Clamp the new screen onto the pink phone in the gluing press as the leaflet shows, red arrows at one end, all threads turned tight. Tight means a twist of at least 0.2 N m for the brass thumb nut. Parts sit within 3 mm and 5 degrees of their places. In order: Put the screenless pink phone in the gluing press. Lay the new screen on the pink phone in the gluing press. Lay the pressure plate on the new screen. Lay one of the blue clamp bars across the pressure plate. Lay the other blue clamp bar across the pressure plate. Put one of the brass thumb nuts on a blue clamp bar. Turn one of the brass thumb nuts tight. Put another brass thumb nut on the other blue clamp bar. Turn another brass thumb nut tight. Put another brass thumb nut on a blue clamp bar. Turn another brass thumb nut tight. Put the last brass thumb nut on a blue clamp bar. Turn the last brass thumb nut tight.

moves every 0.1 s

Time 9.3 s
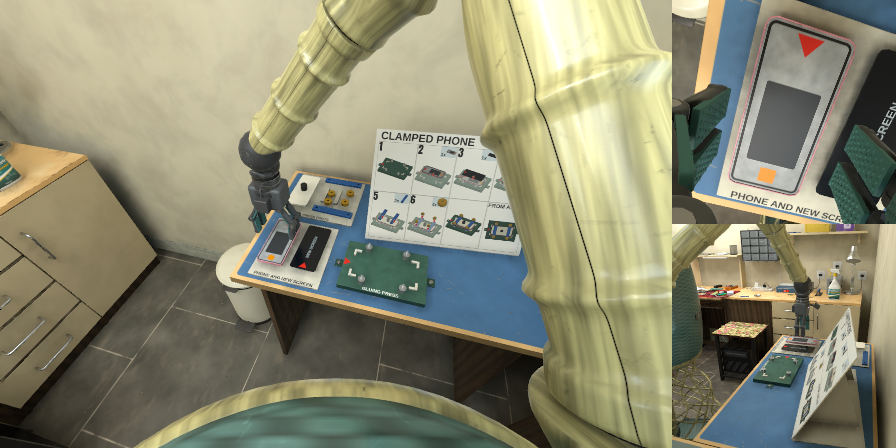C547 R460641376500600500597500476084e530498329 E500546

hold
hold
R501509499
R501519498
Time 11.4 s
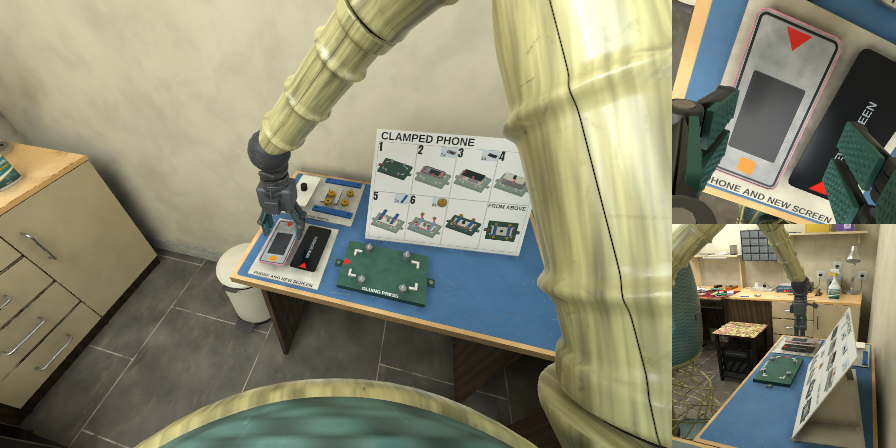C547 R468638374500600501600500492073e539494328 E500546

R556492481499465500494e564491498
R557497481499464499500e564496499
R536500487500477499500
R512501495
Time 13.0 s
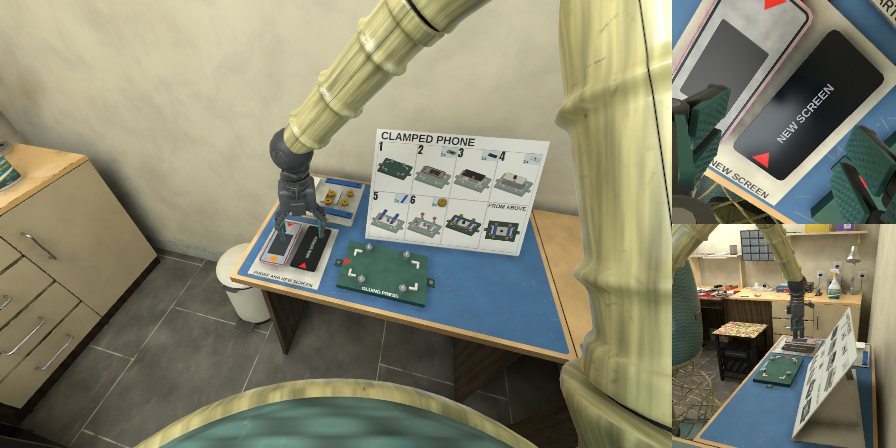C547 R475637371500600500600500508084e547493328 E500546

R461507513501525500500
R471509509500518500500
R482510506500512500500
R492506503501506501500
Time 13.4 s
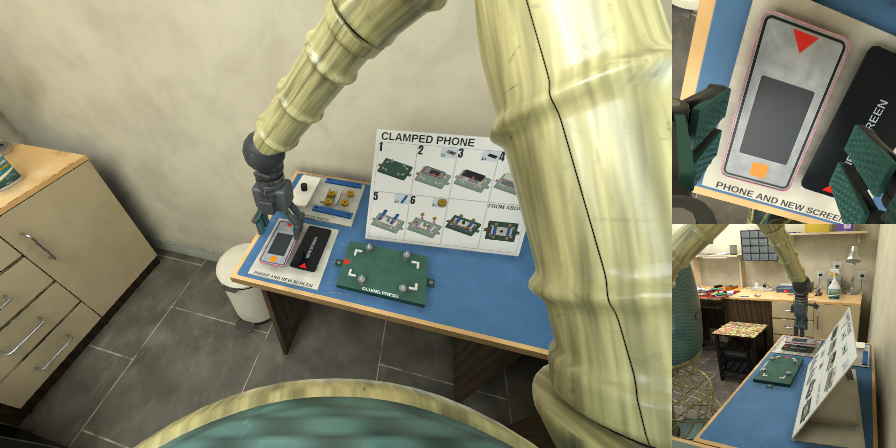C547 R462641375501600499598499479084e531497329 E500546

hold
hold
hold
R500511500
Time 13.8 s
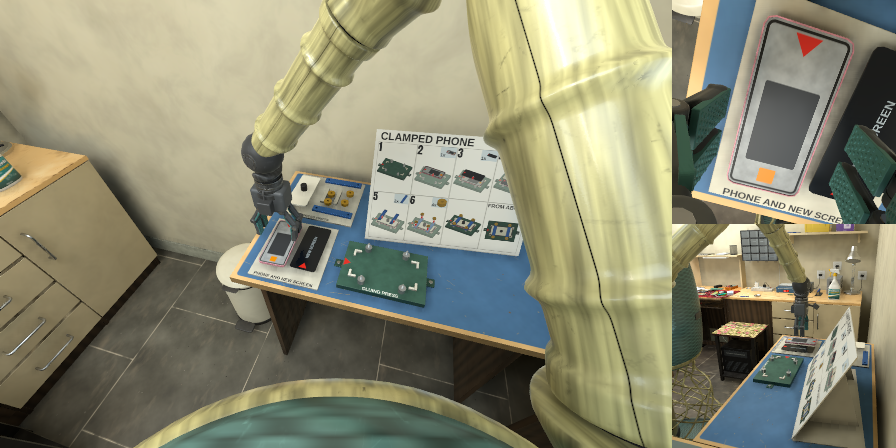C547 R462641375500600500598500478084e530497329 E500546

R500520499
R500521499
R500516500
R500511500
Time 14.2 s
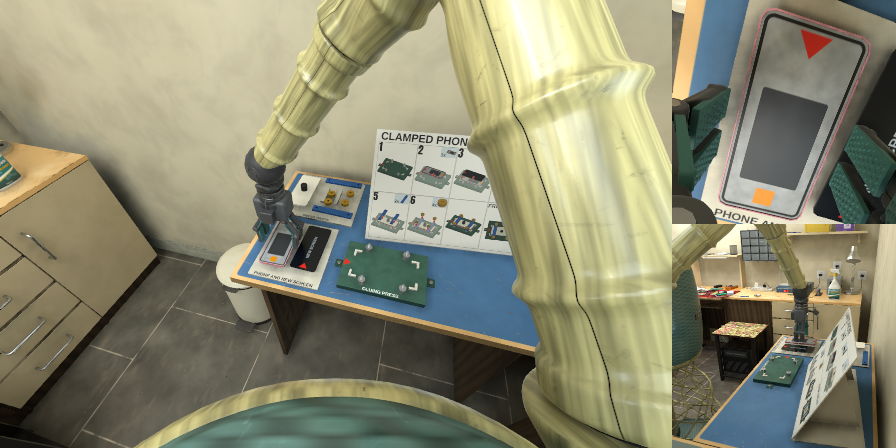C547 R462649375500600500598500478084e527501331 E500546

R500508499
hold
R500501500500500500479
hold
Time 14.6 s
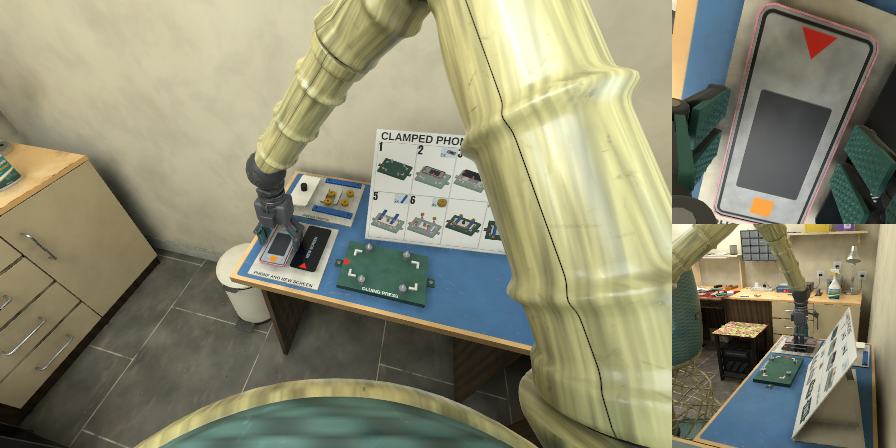C547 R462651375500600500598500478084e526502332 E500546

hold
hold
hold
hold
R500493500e505498499
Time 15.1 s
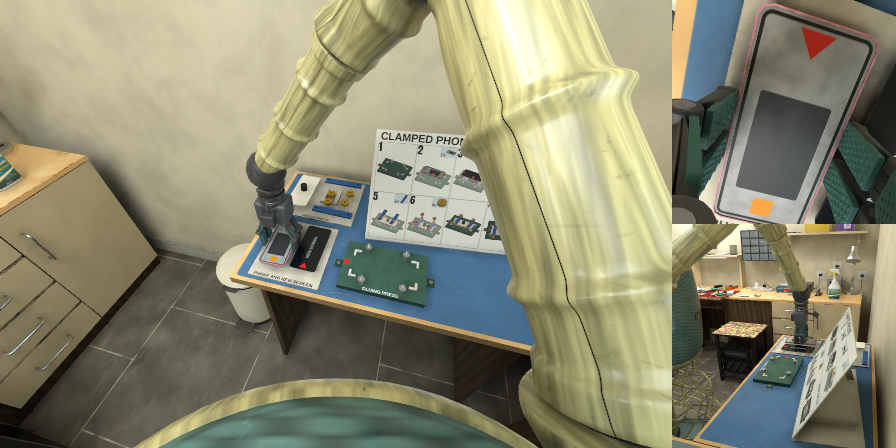C547 R462651375500600500598500478074e526502332 E500546

R501485499500499500500e509493496
R507473497500495500500e518485493
R516466494500490500500e529479491
R532470490500481500500e544480492
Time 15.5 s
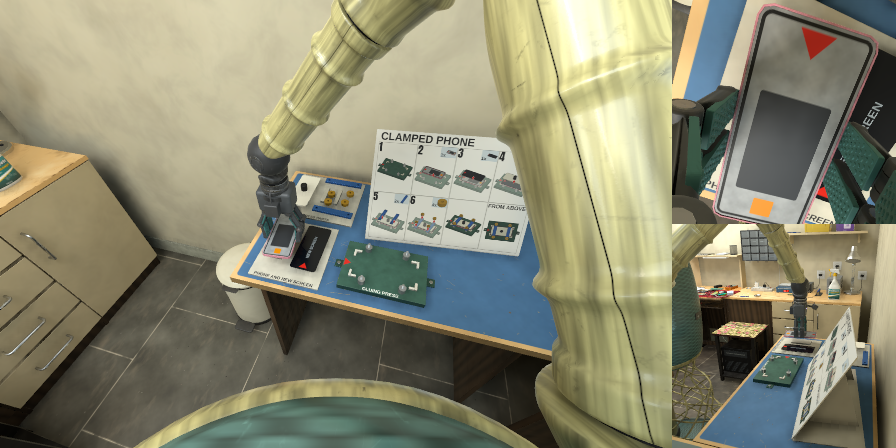C547 R467640374500600501599500489074e534496329 E500546

R546480485499471500500e557486496
R555490482499465500500e565492498
R558497481499463500500e566497498
R558500480499463499500e566501497
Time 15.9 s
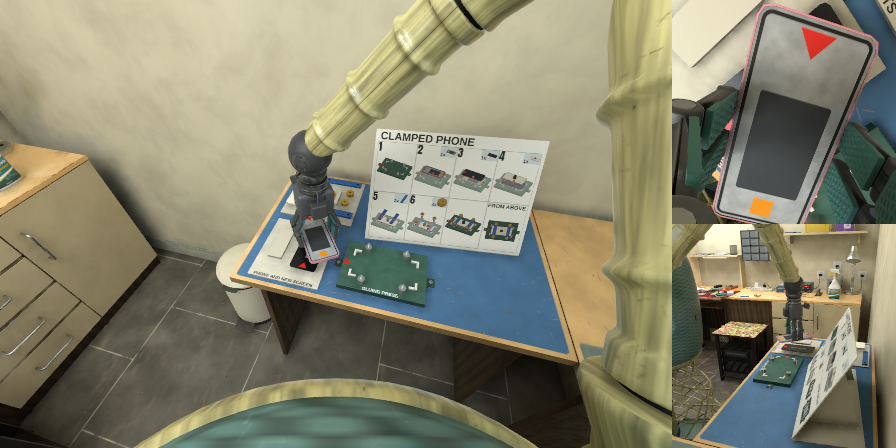C547 R490636366499600500591501541074e560491327 E500546

R558500480500462499500e567503494
R558500480500462500500e568505490
R558500480499463500500e568508487
R555502481499465499500e564511486
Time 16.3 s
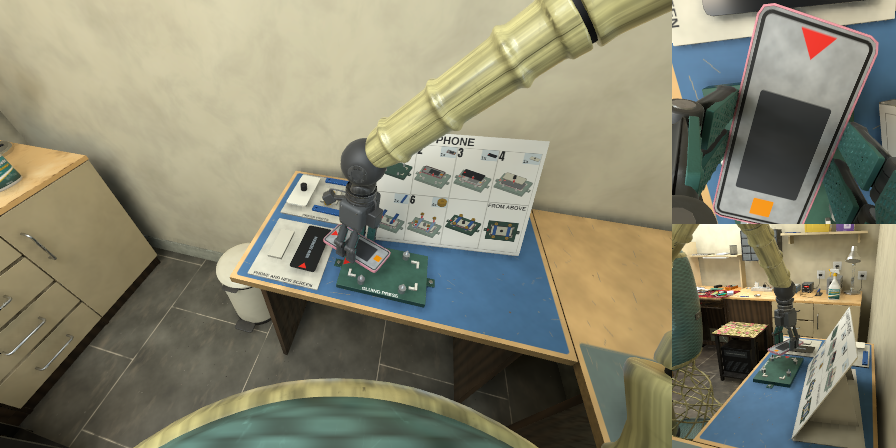C547 R515636358499600500556501583074e590493324 E500546

R550507483500468499500e557514487
R539514487500475499500
R525519491500483499500
R512520496499492499500
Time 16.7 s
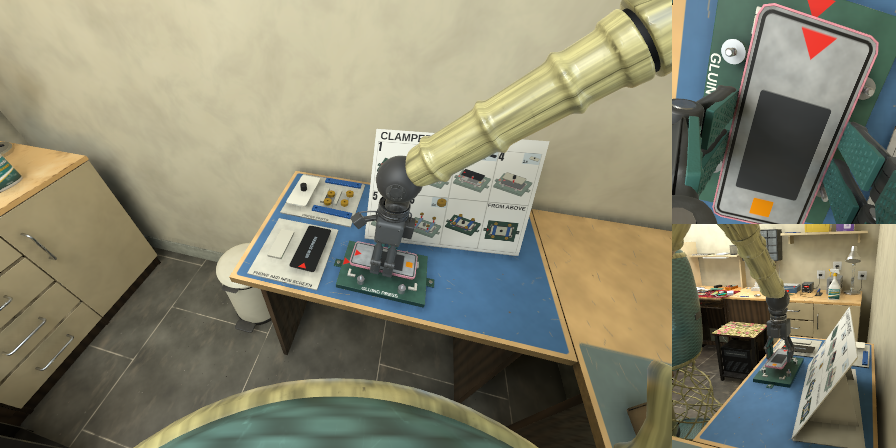C547 R530643353500600500525500597074e608499320 E500546

R503516499
R500509500500500500500
hold
hold
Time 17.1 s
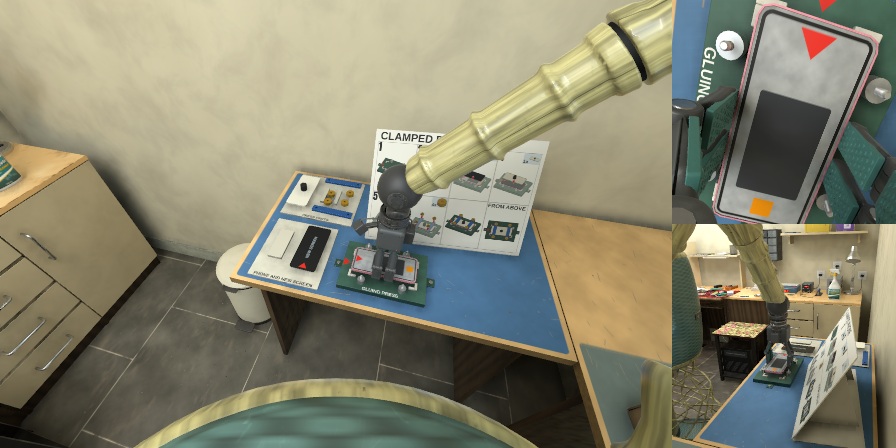C547 R530646353500600500525500597074e607501323 E500546

R500499500
hold
R500500501
R500501501
R500503500e501504502
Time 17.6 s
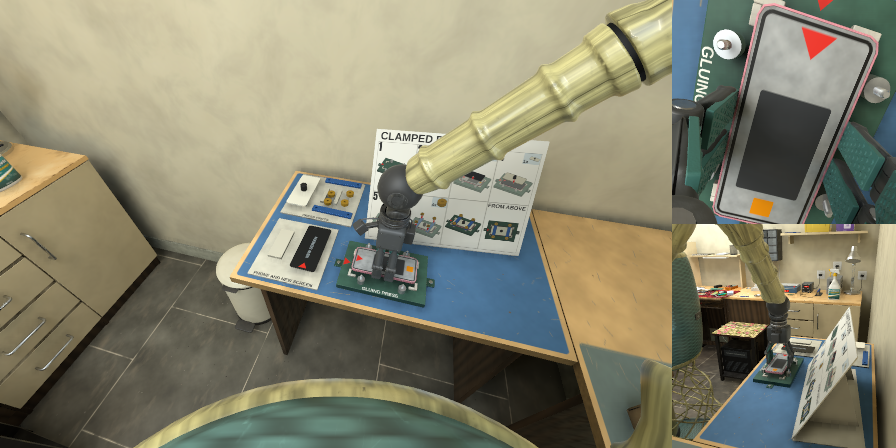C547 R531647354500600500525500597074e607501323 E500546

R500504500
R500504500
R500504500
R500505499
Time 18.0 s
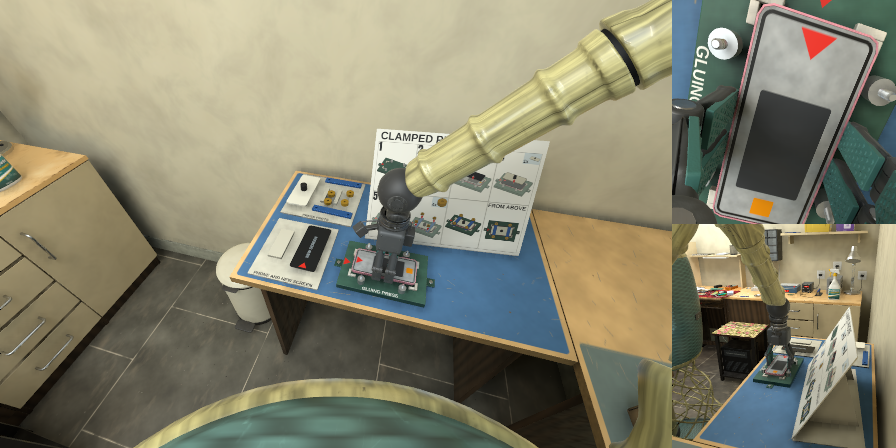C547 R531649354500600500525500597074e607502324 E500546

R500505499
R500505500
R499504500
hold
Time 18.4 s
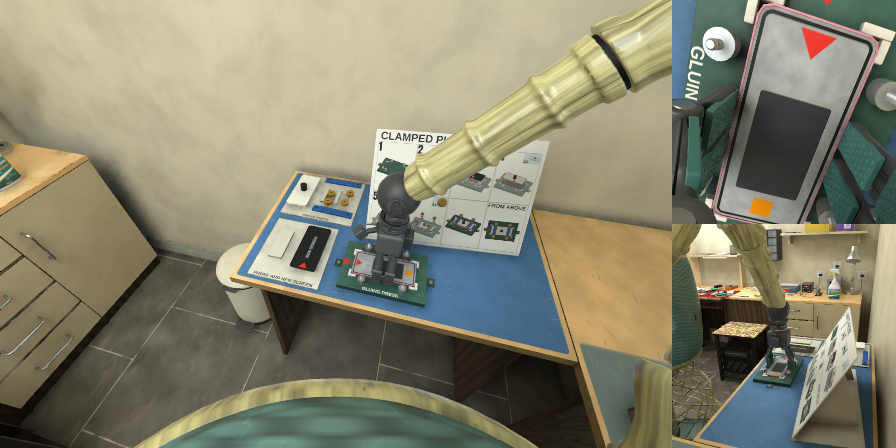C547 R531651353500600500525500597074e605503325 E500546

R500501500500499500510
R500500500500500500500
hold
hold
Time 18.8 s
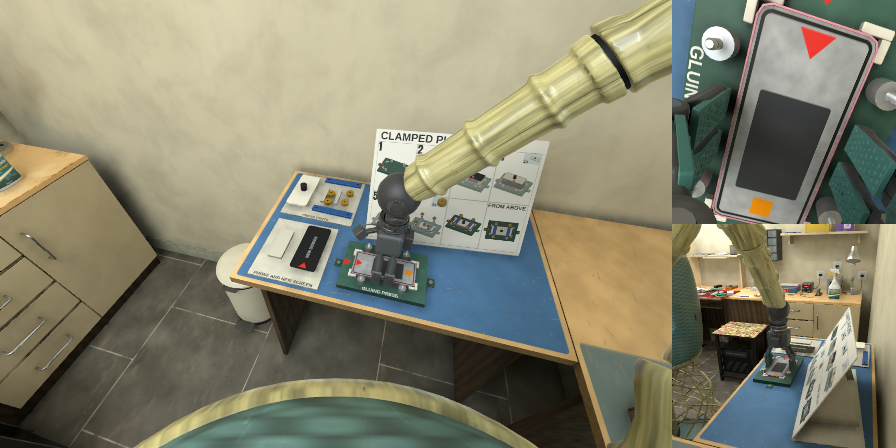C547 R531651354500600500525500597084e605503325 E500546

hold
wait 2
R499491500
R499483500
R500479499
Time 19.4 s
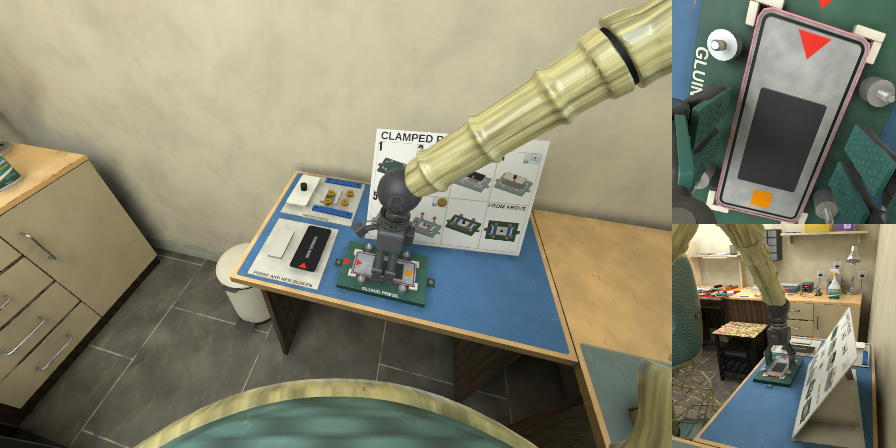C547 R530647354500600500525500597084e607501323 E500546

R498479500500498500497e510494489
R489477505500490500500e507498494
R479477510500480500500e501502501
R465484514499469500500e490510514
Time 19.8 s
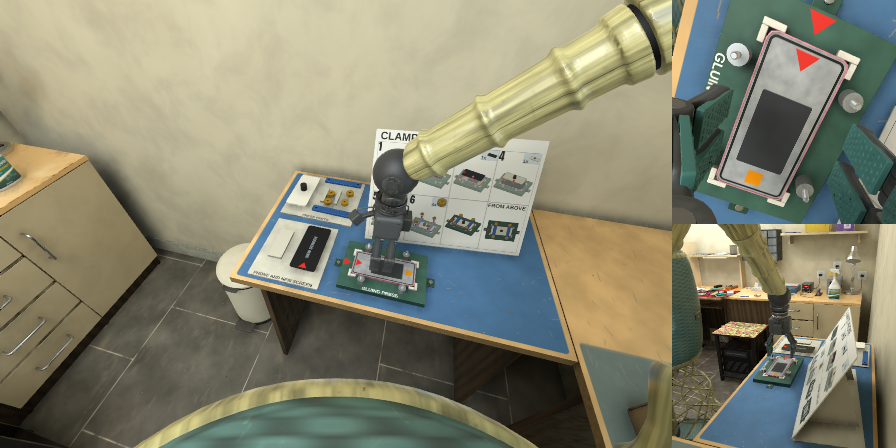C547 R526637355499600500510500600081e609500321 E500546

R456492517499460500500e481518525
R451498519500456500500e477522530
R451500519500454500500e475524531
R451501519500454500500e473525529
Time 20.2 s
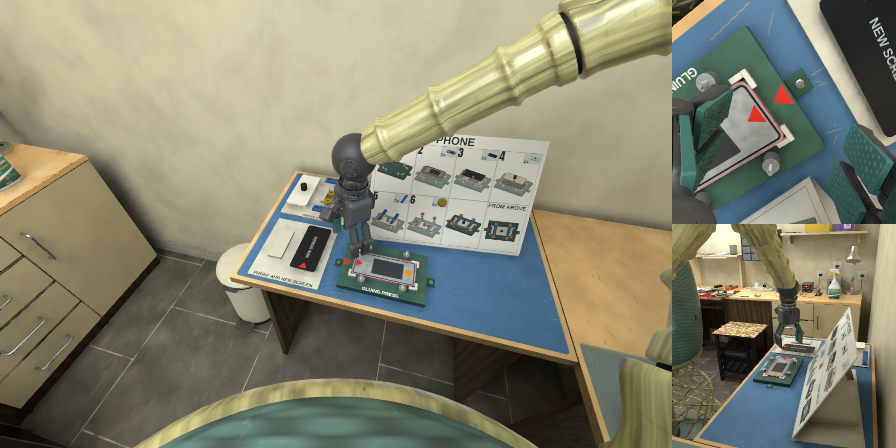C547 R506635363500600499449501586081e599509332 E500546

R452502519500456501500e472525527
R455506518500459501500e473526525
R460510515501463501500e474526523
R472516510501474501500
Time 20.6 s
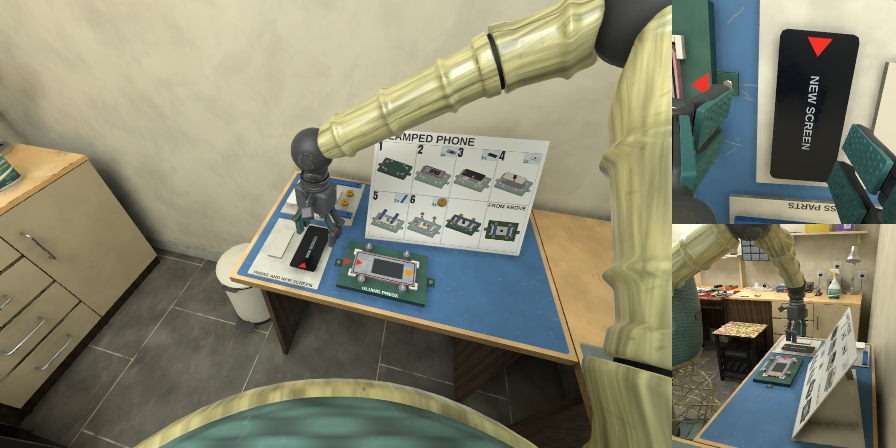C547 R487637370501600499408501540081e587520343 E500546

R484518506501485501500
R494512502500494501500
R499505500
hold
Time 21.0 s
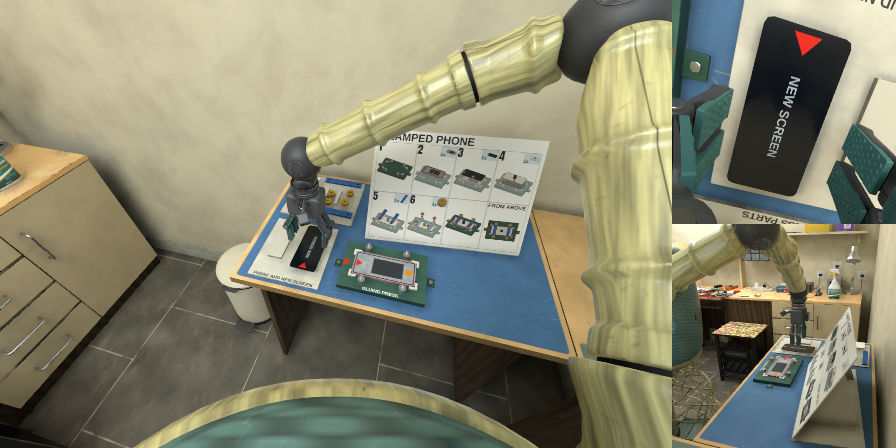C547 R482643372500600499404500527081e583524347 E500546

R500500500501500500500
hold
hold
R501509499
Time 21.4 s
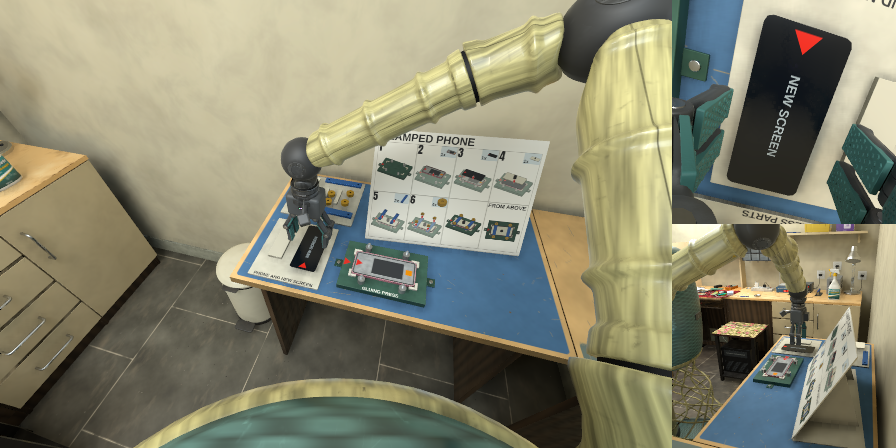C547 R482643372500600500404500527081e583524347 E500546

R501517498
R500520499
R500516499e497510505
R500512499
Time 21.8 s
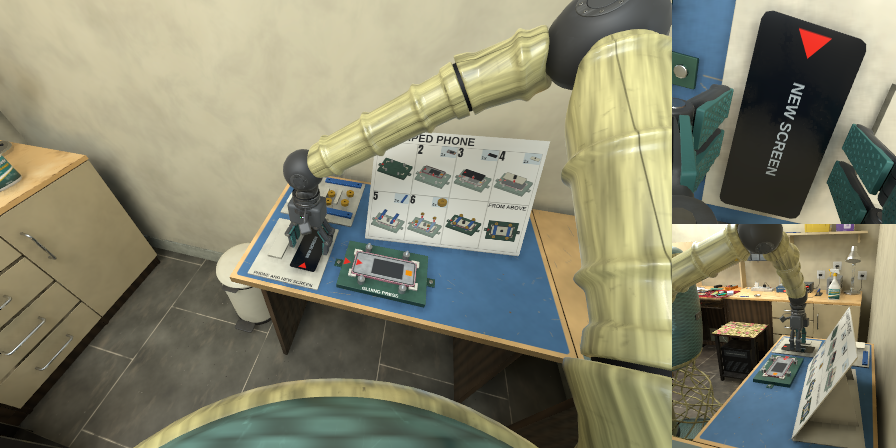C547 R483651371500600500404500527081e581528349 E500546

R500507500
R499503500
R499501500500500500485
hold
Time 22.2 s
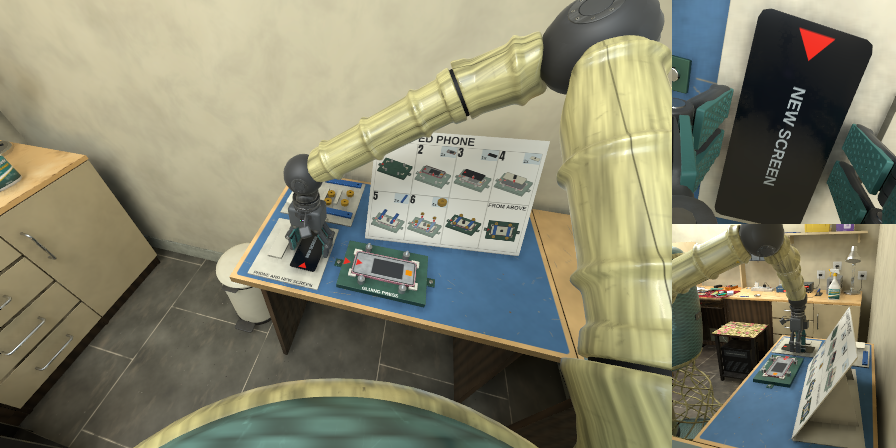C547 R483652371500600500404500527079e581529349 E500546

hold
hold
hold
R500499499500500500494
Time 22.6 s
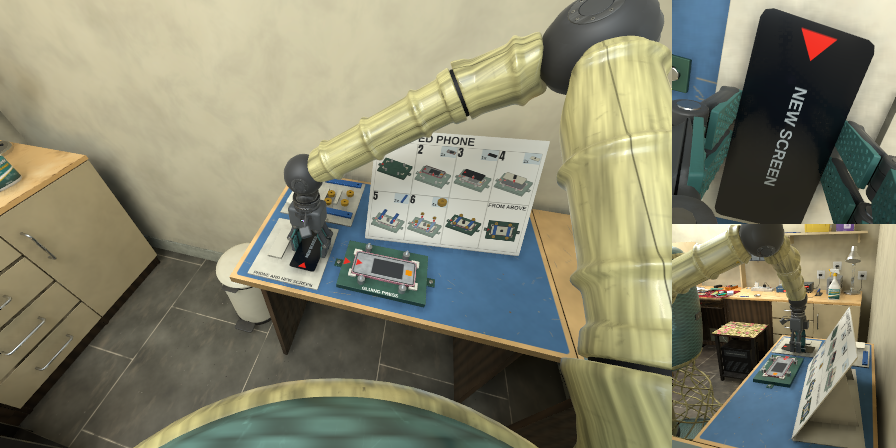C547 R483652371500600500404500527070e581529349 E500546

hold
hold
hold
R500492500
R501483500500501500500
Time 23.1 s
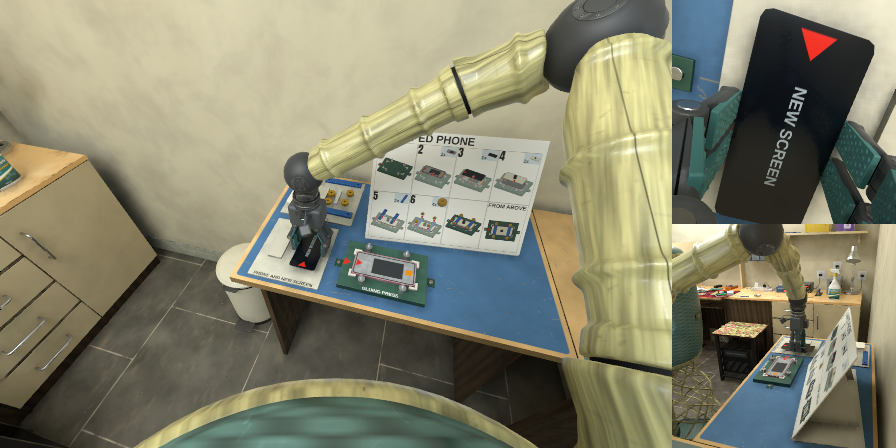C547 R483650371500600500404500527070e581528349 E500546

R505473498500505500500e510485491
R512468495500512500500e517480486
R527471490500525500500e525474480
R540478484500537500500e530470474
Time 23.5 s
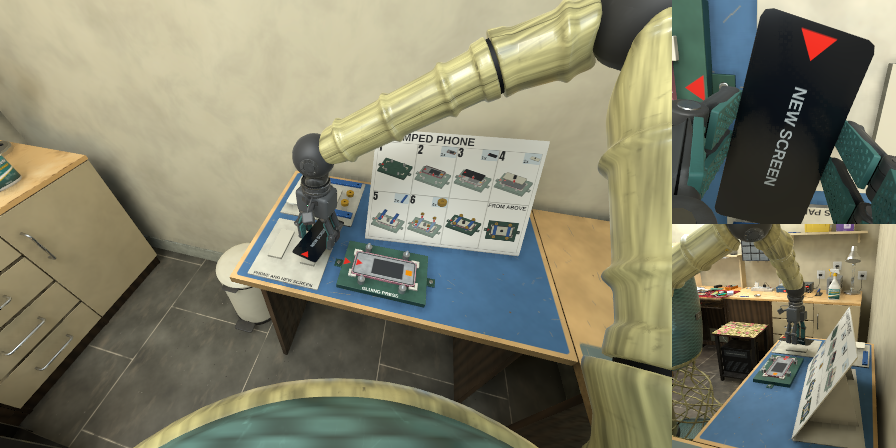C547 R491638368500600500415499553070e588519343 E500546

R547489481499543500500e531472472
R549497481499545499500e529475473
R549500481499546499500e528476472
R549500481500546499500e526477471
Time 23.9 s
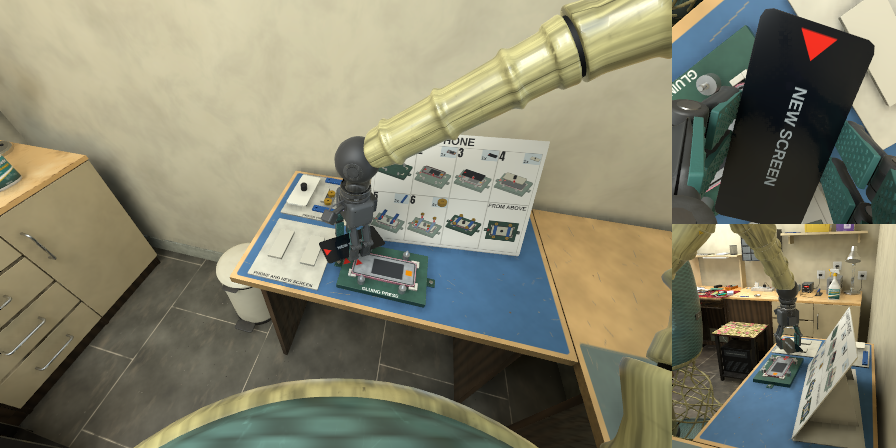C547 R512636360499600500467500594070e602508330 E500546

R547502481500544499500
R543506483499540499500
R532514488499530499500
R522520492500521499500e502498497
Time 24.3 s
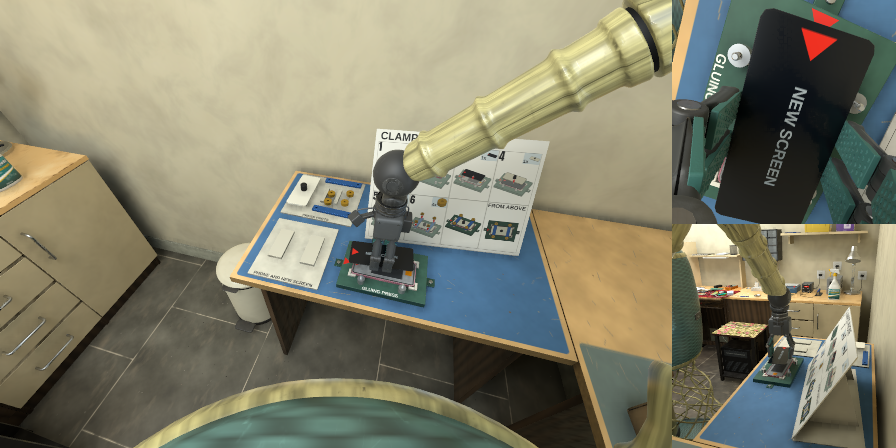C547 R529640354499600500519500598070e609500321 E500546

R511522496500511499500
R503520498
R499512500500500500500
R500504500
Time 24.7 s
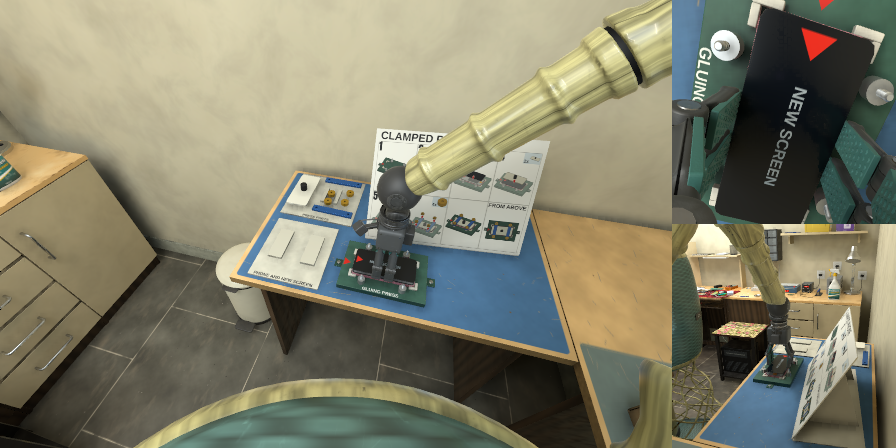C547 R531647353500600500525500597070e608502323 E500546

hold
hold
hold
hold
